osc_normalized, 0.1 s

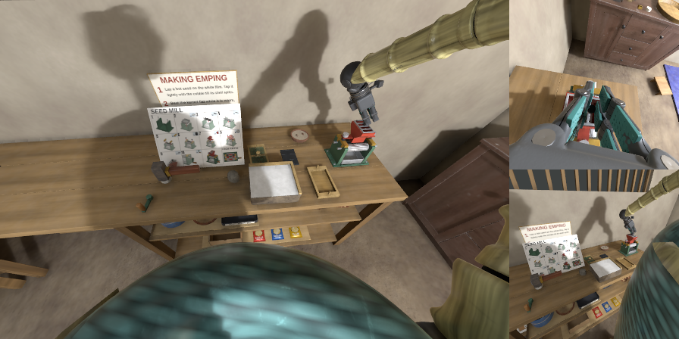R 850 -394 246, 7 -65 -76, -99 -12 1, 13. Camera 126 11 675, 63 10 -77, 15 -99 0

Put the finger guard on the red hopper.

[0.000, 0.002, -0.007, 0.006, 0.005, -0.001, 1.00]
